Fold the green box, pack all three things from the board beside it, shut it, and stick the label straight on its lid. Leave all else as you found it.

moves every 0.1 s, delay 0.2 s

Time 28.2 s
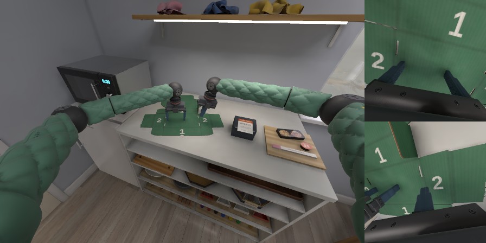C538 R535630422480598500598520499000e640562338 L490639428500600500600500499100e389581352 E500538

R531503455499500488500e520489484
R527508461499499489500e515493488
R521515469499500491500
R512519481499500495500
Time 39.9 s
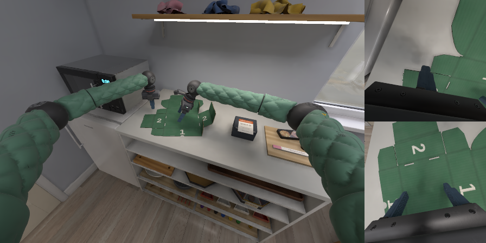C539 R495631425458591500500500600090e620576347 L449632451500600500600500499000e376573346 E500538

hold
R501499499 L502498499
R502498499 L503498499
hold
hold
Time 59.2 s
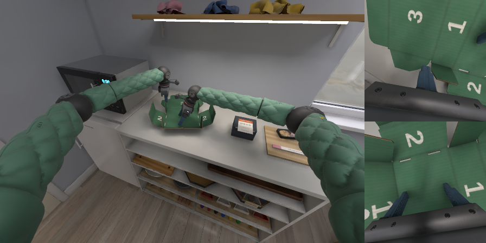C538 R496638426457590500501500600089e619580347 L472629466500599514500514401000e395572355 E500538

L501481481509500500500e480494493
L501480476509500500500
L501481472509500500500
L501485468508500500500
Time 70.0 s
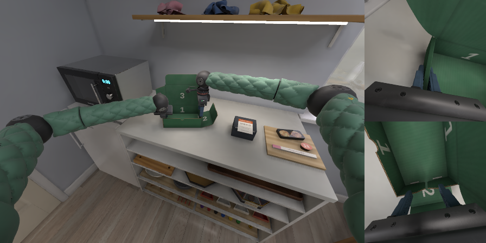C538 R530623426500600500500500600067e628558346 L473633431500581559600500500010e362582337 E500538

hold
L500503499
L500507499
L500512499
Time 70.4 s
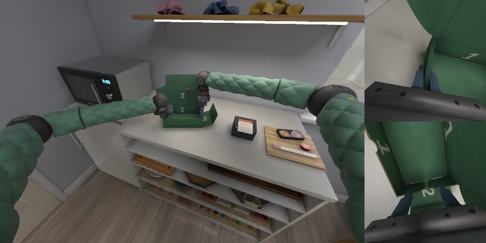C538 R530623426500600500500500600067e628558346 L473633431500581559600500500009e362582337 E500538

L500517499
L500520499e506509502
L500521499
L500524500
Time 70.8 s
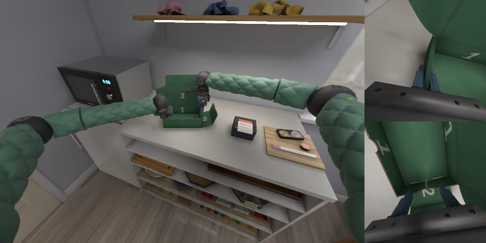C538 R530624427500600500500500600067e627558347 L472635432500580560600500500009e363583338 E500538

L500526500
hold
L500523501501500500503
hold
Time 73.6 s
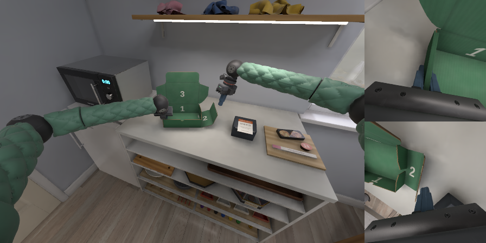C538 R560612426479598495590521538000e651557329 L472635431500582557600500500009e362581337 E500538

R509529499497519502500
R508530500497520502500e501514498
R507527500498518503500
R505516500499512502500
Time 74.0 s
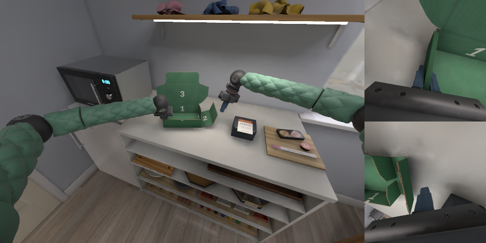C538 R564625426474597498596526511000e654563325 L472635431500582557600500500009e362581337 E500538

R502505499
hold
hold
R499499499 L499503500502499500500
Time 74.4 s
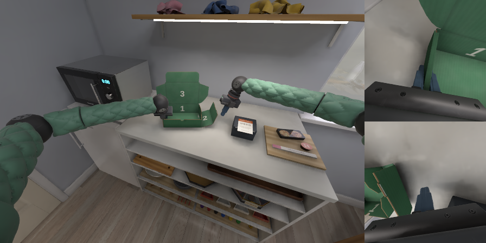C538 R566629426472596500596528500000e655564324 L472635431500582557600500500009e362581337 E500538

hold
R499499499
R498499499
L499502500
hold
R499498499
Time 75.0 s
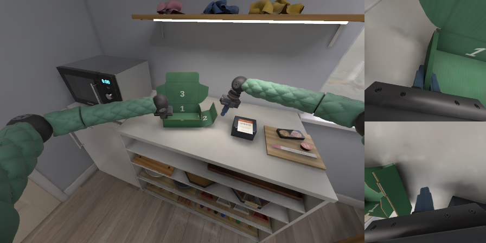C538 R566629426472596500596528500000e655564324 L472635431500582557600500500009e362581337 E500538

hold
L499504500
L499507500
L499511500
L499515500
L499520500
L499523499
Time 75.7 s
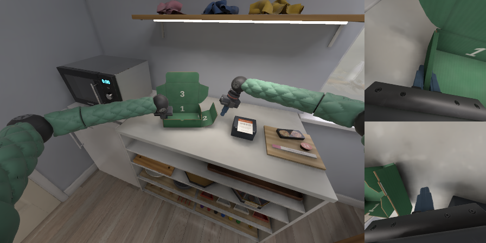C538 R565629427472596500596528500000e655565324 L472636431500583556600500500009e363582338 E500538

L499524499
L499524499
L499524499505499500503
hold
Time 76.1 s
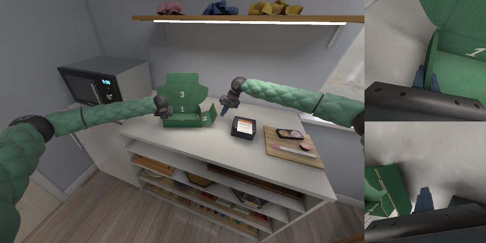C538 R565629427472596500596528500000e655565326 L472636432500583555600500500010e363582339 E500538

hold
hold
hold
hold
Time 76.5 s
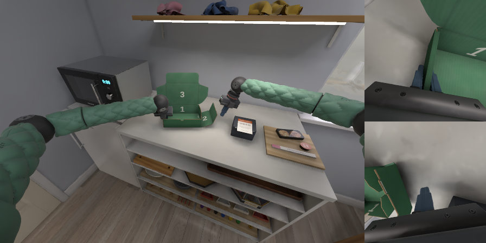C538 R565629427472596500596528500000e655565326 L472637432500584554600500500013e363582339 E500538

hold
hold
R498489499501492499510 L499509501
R496480499502485498511 L500499501
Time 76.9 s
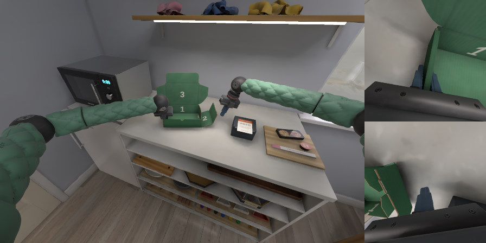C538 R565629427472596500596528500000e655565325 L472637432500585553600499500013e363582339 E500538

R495474499503482497500 L500493501
R496474498503482497517 L500492500
R497472498503481497500e488488512 L500493499
R496473497503481497506e487488513
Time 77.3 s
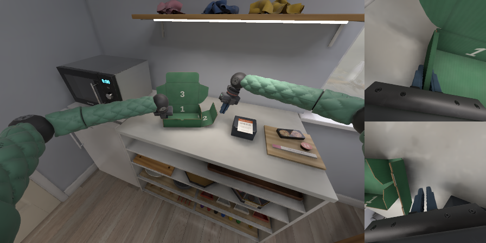C538 R564622426476597497595524520017e654561325 L473635431500583556600500500013e363582337 E500538

R495475498502481497500e487491512 L499497499502500500500e503499502
R494478498502481497506e486494512 Le504500502
R492480500503481498500e485492514
R490485499503482497507e485496513
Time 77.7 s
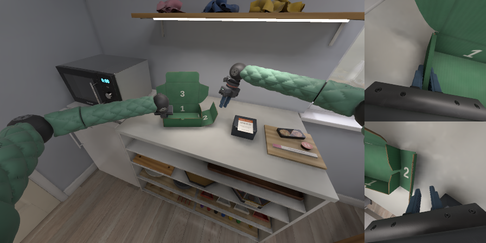C538 R563611426481598495585519549029e651556328 L473634431500581559600500500013e362581337 E500538

R488486499503482497500e483498515
R485488499502482497508e482499515
R483492499502481497500e480498516
R480495499503481497508e479499516
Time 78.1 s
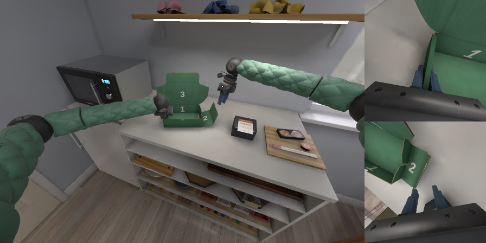C538 R559606426485599494572514568044e647553331 L473635431499581559600500501013e363582337 E500538

R478497499503481497500e479500516 Le504504503
R478498499503482498507e479503516
R476498499503482498500e477500517
R477502499503482497508
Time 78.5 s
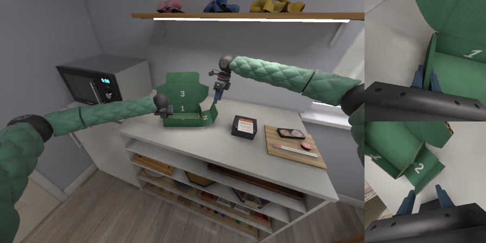C538 R551604426491599495551509585059e641551336 L473634431499581558600500501013e363580337 E500538

R477500500503482497500
R478499500502481497507
R480502499502481498500
R480506499503482498504
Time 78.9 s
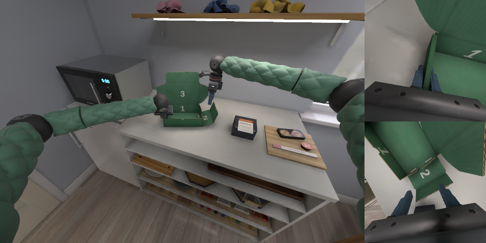C538 R541604427497600497524504597074e635550340 L473634431499581559600500501013e363581337 E500538

R481514499503486498500e481508512
R481523500502490498500e480512512
R485532500501494499500e483515510
R491536499
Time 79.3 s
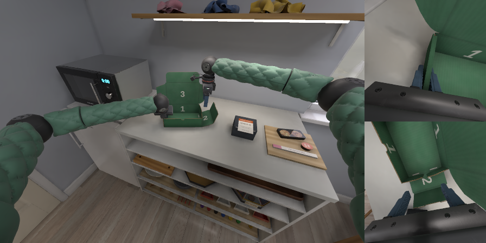C538 R534610427500600500504500600078e629553344 L473635431499581559600500501013e363581337 E500538

R496526500
R500516499500500500489
R501510499
R501510498
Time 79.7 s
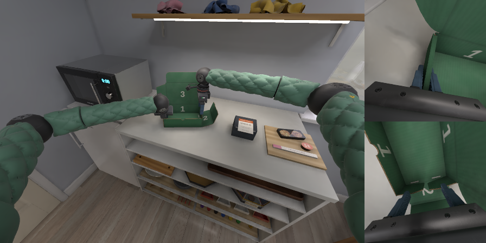C538 R530622427500600500501500600078e627557345 L473634431500581559600500501013e363581336 E500538

R500510498500500500493
hold
hold
R500508498
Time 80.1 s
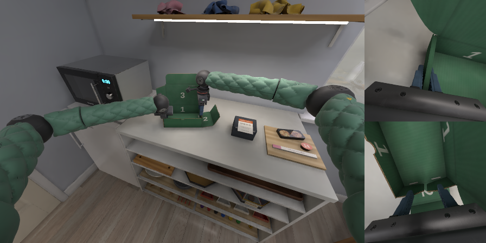C538 R530623428501600501501499600060e627558346 L473634431500581559600500501013e363581337 E500538

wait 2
L501499499500500500497
hold
L501499499500500500497
hold
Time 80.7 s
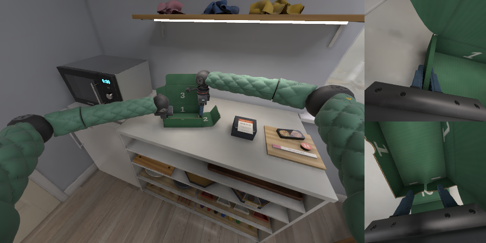C538 R530623428501600501501499600060e627558346 L473634431500581559600500500010e363581338 E500538

hold
L501501499500500500497
L501504499
L501509499
L501513499
L501518499
L500521500500499500506
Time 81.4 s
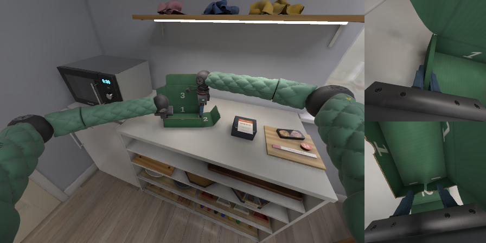C538 R530623428501600501501499600060e627558347 L473635432500581559600500500010e363582338 E500538

L500523500
L500522501
hold
L500520502505499500510
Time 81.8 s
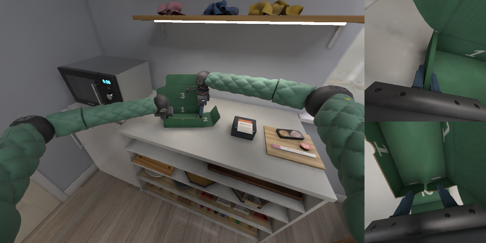C538 R530623429501600501501499600060e626559348 L473636432500583555600500500010e364583339 E500538

L500520502505499500503
L500519503506499500497
hold
hold
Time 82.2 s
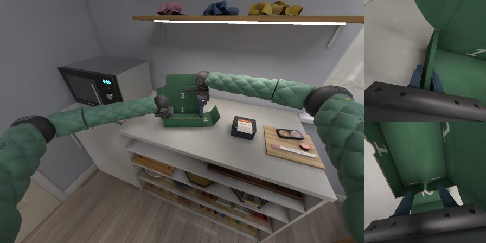C538 R530623429501600501501499600060e626559348 L473637432500584554600500500020e364583339 E500538

L500518503507499501496
hold
hold
hold
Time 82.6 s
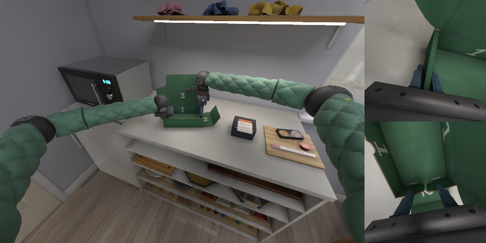C538 R530623429501600501501499600060e626559348 L473637432501584554600499500013e364583339 E500538

hold
R498507498 L499508503507499501496
R496503498499502501491 L499499503e501501500
R496492499498508502500 L500497503
R498479499498515503483
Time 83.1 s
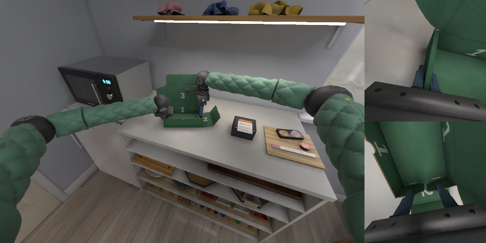C538 R530623429501600500501500600060e626559348 L473636431500584554600500500010e364582339 E500538

R502468499498519503500 L501500500505500500497
R505464499498520503491e501488501 L500500499
R509469500497520503500
R512477501497520503492
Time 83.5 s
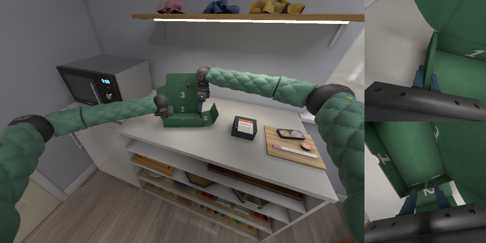C538 R530615428497600498522503598035e627555345 L473636430500583556600500500010e363582337 E500538

R518486500497519503500
R524488499497519503492
R529492497497519503500
R532494496497519503491e518502488 Le503505501
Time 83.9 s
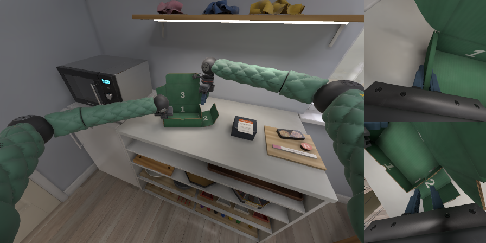C538 R536607429492600495548508587018e633553342 L473636431500582557600500500009e363582337 E500538

R533497496498520503500
R532498496498520503492
R528502496497519503500
R525506497497519503500
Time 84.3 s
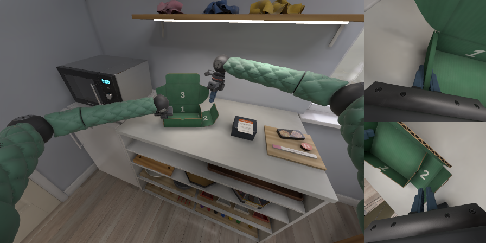C538 R549605427486599495570514570000e643553335 L473636431500582558600500500009e363582337 E500538

R519512498497519502500
R516517498497519502500e506509495
R514521499497519503500
R511524499498519503500
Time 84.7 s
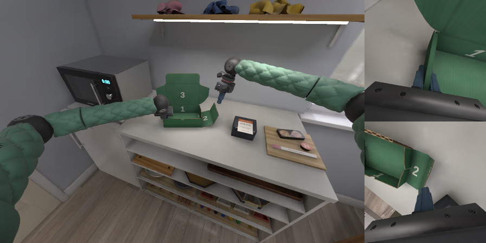C538 R558609427481598495586519547000e649556330 L473636431500582558600500500009e362582337 E500538

R509529499498520502500
R509530499497520502500
R509530500497519503500
R508527500498518503500
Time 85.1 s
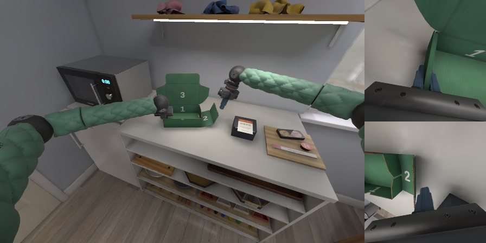C538 R563620427476597498595524520000e653562326 L473635431500582558600500500009e363582337 E500538

R505516499499512502500e499509500
R501504499
hold
hold
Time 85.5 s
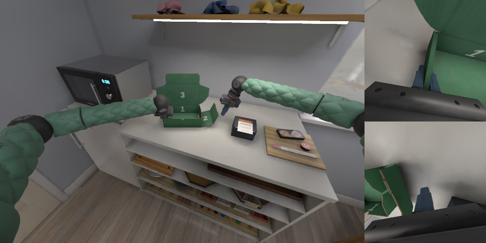C538 R566629427472596500596528499000e655565323 L473636431500582557600500500009e362582337 E500538

hold
hold
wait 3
R484507500500500505500
R470513500500500511500
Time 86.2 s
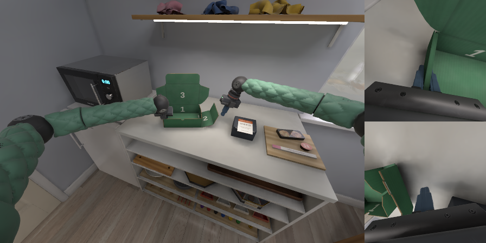C538 R566629427472596500596528500000e655565324 L473636431500582557600500500009e363582337 E500538

R469509499500500510500
R477495499500500507500
R480482499e489500510
R480474498e488493512
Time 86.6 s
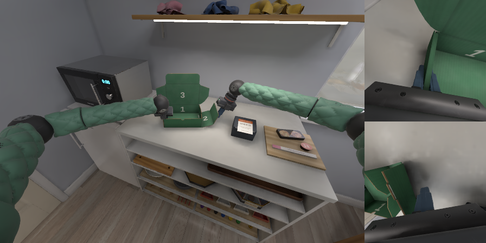C538 R557633427461592500592539500000e653571325 L473636431500582557600500500009e362582337 E500538

R475471499500500502500e486494513
R471475499500500505510e485499513
R470482499500500509509e487505511
R470488499500500512528
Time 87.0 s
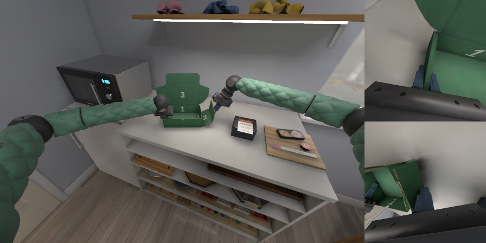C538 R548623427458591500591542500000e650568328 L473636431500582557600500500009e363582337 E500538

R471497499500500514500
R473503499500500514532
R477506499500500505500
R479504499500500496516
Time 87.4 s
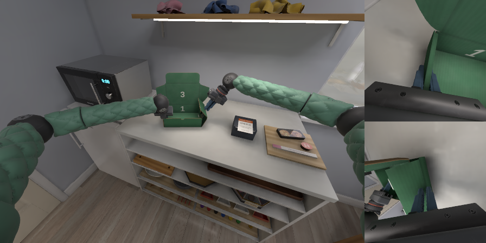C538 R536619427443582500582557500018e648573329 L473635431500582557600500500009e363582337 E500538

R482501499500500487500
R486501499500500483500
R491502499501500480500e472477523
R495507499500500479500e472478521
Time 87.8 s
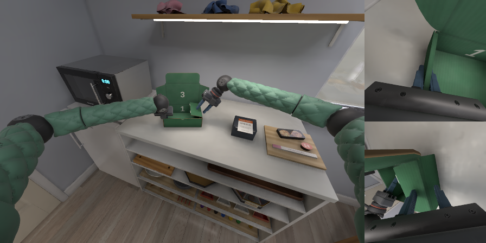C538 R528621427450587500587550499044e641569335 L473635431500582557600500500009e363582337 E500538

R497510499500500479500
R499513499500500479497
R500515499500500479500
R501516500501500480500
